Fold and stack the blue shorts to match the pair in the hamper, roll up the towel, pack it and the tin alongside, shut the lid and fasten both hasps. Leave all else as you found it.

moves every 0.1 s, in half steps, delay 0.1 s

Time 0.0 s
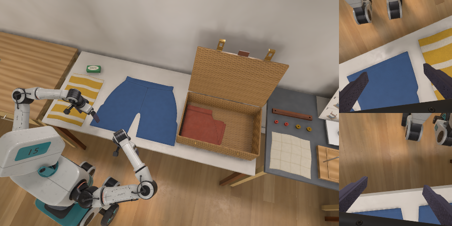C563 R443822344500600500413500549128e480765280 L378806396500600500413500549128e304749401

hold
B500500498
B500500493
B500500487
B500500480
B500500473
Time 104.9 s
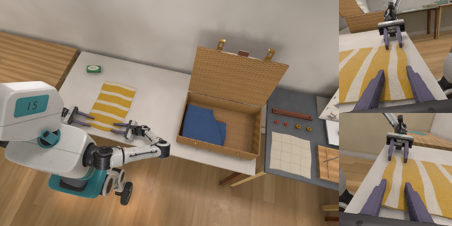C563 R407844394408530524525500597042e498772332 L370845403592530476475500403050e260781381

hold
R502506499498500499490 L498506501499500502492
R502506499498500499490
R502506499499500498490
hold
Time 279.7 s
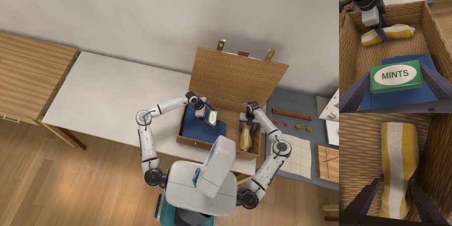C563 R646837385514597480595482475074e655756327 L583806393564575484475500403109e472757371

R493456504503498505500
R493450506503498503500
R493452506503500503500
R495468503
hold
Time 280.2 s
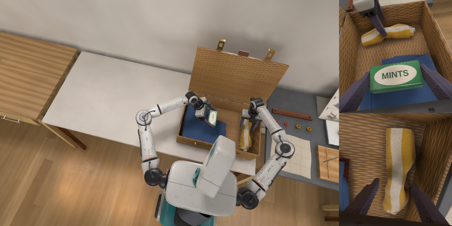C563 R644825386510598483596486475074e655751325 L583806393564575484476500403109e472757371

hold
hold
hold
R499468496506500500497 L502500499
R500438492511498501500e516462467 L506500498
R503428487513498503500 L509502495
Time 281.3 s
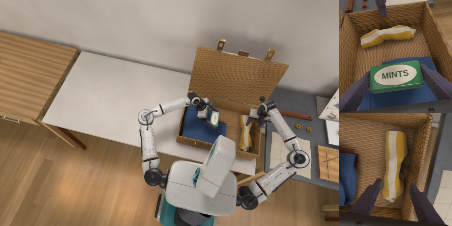C563 R646804380507600499597493475065e663742311 L587807392564575484476500403109e475757372

R541474458513500503500 L536512488
R552474453513500501497 L542514487
R561478449513500501500 L547518483
R565482447513500501497 L549518483e542500501
R561488449513500501500 L549520483e544500501
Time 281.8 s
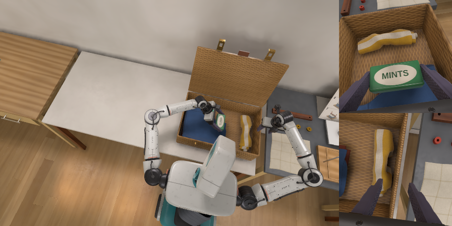C563 R660797368506599513597498475056e674745291 L598811388563576484475500403109e483759373

R557492451513498501497 L547520483e539506500
R552498455512498499500 L546526486e541510499
R549502458512500497497 L548530485
R547502458510502497500 L547532483
R546502457510500497497 L547536483
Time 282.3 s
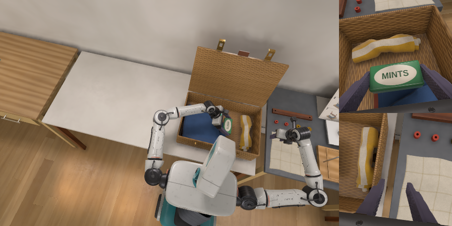C563 R675796355506597525597500475050e681757271 L611818384563576484475500403109e496761373

R543504459509500495500 L545538484
R539506467509500495497 L542540487
R529504476510500497500 L532538489
R520502482510500497497 L525536491
R512500491 L517532495
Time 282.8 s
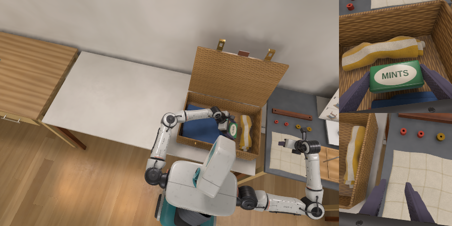C563 R684797347508594534597500475044e682770258 L622828380563576484475500403109e507767371

R503500497502500499497 L510530497
R502500499 L506530498
R502500499500500500497 L504528499
L504526499
R500500500500500500497 L502524499
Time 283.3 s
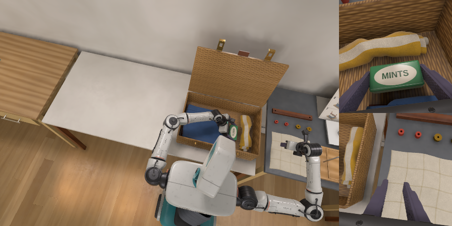C563 R686797346509593537597500475035e681772256 L625838379564575484476500403109e511772371

L500514500
R500498500500500500497
L500500500
R500500500500500500497
hold
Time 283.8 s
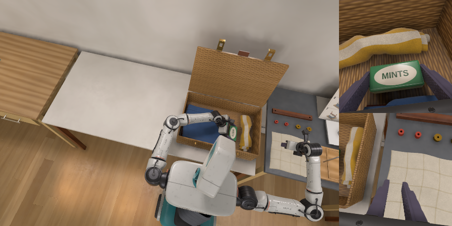C563 R686797346509593537597500475026e681772256 L625840379564576484476500403109e511774370

R500500500500500500497
L502502499
R500500500500500500497 L502504499
L504506499
L504508499
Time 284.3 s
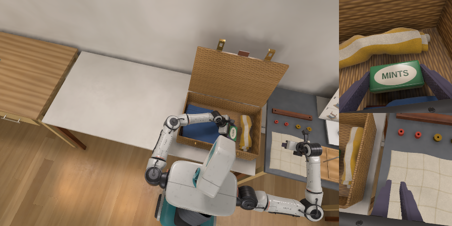C563 R686797346509593537597500475020e681772256 L625841379564575484475500403109e512774370

L504510499
L502508499
L502504499
hold
L500500500
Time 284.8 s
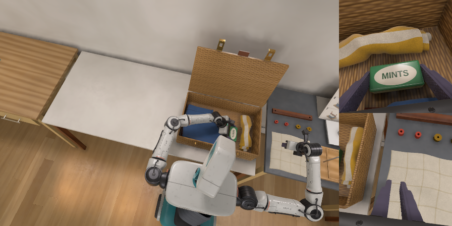C563 R686797346509593537597500475020e681772256 L626843379564575484475500403109e513776370

hold
hold
L500502500
L500504500500502500519
hold
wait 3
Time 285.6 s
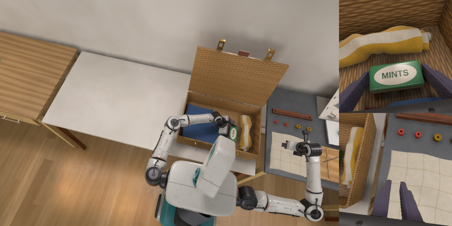C563 R686797346509593537597500475020e681772256 L626843379564575483475500403128e513776370

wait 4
L496494501
L492484502
L485470504
L477458506
L473450507
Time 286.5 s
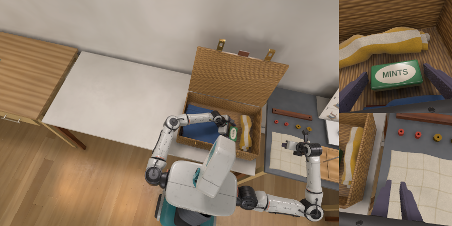C563 R686797346509593537597500475020e681772256 L624840379564575483475500403128e511774371

L471448508
L469448508
L469448508e470462504
L472446510
L470444512
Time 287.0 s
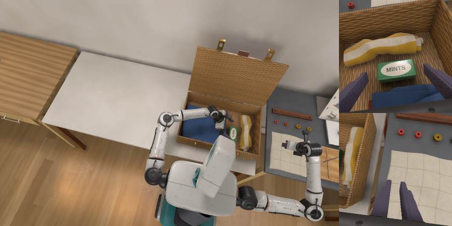C563 R686797346509593537597500475020e681772256 L616826382564575484475500403128e502765372

L468444513
L466442513
L475456509
L489480505
hold
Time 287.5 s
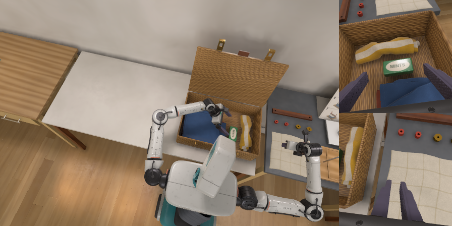C563 R686797346509593537597500475020e681772256 L608811385564575484475500403128e494758372

hold
L496496501499498498495
L475478509498494494500
L451458517499492490500
L440448522498490486500
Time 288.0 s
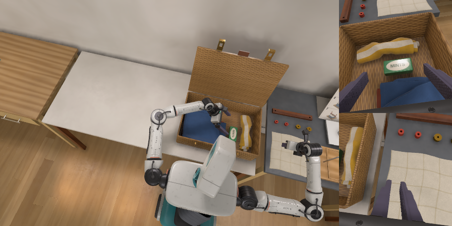C563 R686797346509593537597500475020e681772256 L606809386565574484477500403128e490757373

L440448524496490486495
L443450526496490486500
L443450526496490486495
L441452528497490488500
L444452532499490488495
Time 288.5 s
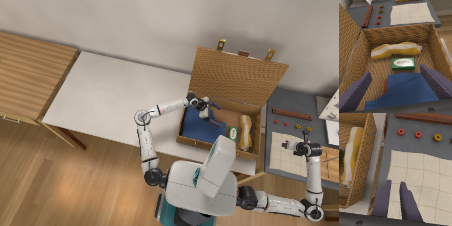C563 R686797346509593537597500475020e681772256 L591796392575566490486501401113e469756370

L444454532498490486500e443502480
L442454532496490486495
L441454536499488488500
L441454541501484489495
L435454544501484489500
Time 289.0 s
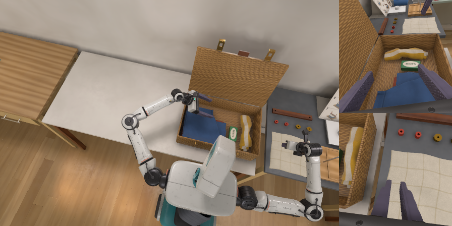C563 R686797346509593537597500475020e681772256 L573782401584555498498500400103e453757364

L432454547501484489495
L433458553501484489500
L434456555501484489495
L437458558502484491500
L443458559502482491500e481494484
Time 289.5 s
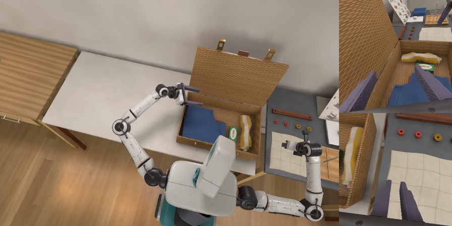C563 R686797346509593537597500475020e681772256 L557770413588546511512501401088e442759358

L452460559501482489500e487494489
L458462559501484489497e495498495
L470466558501484489500
L482468555501482489500
L492468554499480488500
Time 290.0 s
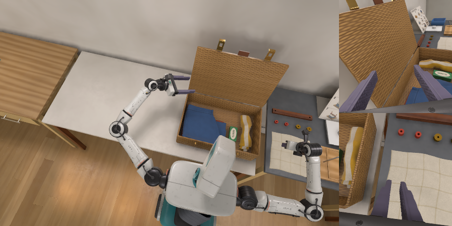C563 R686797346509593537597500475020e681772256 L542758431589537527529500404085e439758356

L498468554496480486500
L503470557496480486500
L504472561496480486500
L506474562496480486500
L509476566496478486500
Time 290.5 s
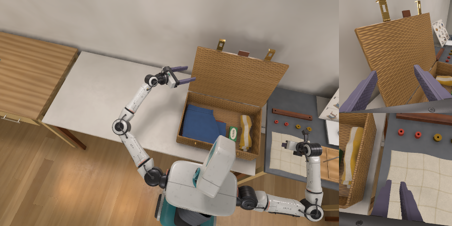C563 R686797346509593537597500475020e681772256 L541750446587527542546493411085e444757359

L512478567498478484500
L513480563498480486500
L508488539498488492500
hold
hold
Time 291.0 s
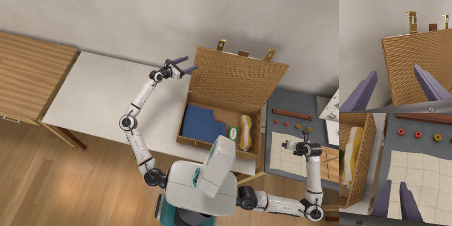C563 R686797346509593537597500475020e681772256 L544745462581519555558484420085e452755363

hold
L522506519
L542512534500500500497
L551514534
L543510528
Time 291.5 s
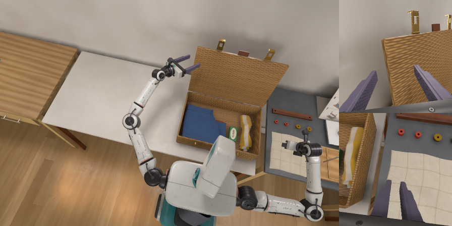C563 R686797346509593537597500475020e681772256 L548746466581519555558484420085e458756366

L533508522
L527506517
L520502511
L512500505502500499495
L504500499503502497500
